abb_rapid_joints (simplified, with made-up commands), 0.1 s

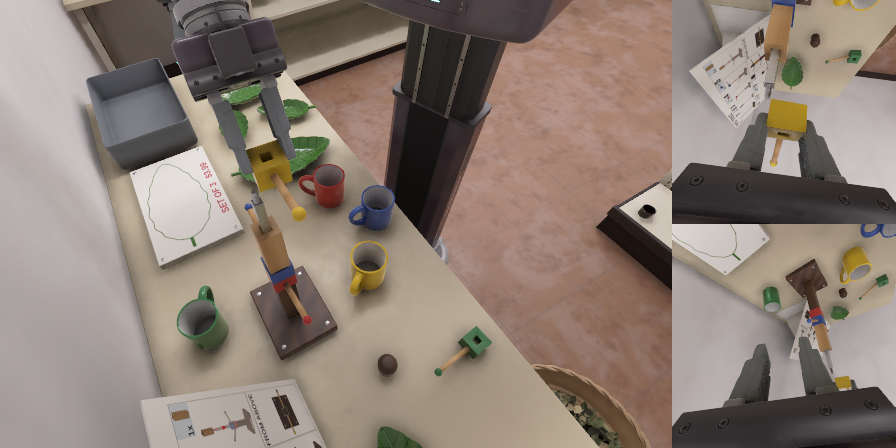R joints 33 27 28 130 -73 -46 -6, 367 -207 367, 50 50 -71, -70 72 1, 35. L joints -33 46 -1 101 128 -55 -42, 485 88 416, 27 60 -75, -91 41 1, 37. Torso joints 992. Base. Camera 644 333 694, -42 -38 -82, -65 76 -2
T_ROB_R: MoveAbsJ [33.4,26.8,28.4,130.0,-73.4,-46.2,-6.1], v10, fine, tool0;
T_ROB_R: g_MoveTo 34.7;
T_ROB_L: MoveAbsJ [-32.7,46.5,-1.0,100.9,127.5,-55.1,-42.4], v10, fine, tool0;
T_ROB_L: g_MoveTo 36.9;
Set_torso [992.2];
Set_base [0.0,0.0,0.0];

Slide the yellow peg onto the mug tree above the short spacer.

T_ROB_R: MoveAbsJ [33.5,26.7,28.4,130.1,-73.5,-46.2,-6.3], v10, fine, tool0;
T_ROB_L: MoveAbsJ [-32.3,49.5,-2.7,95.5,131.8,-58.8,-44.4], v300, fine, tool0;
T_ROB_L: g_MoveTo 0.2;
Set_base [-0.1,0.2,0.0];
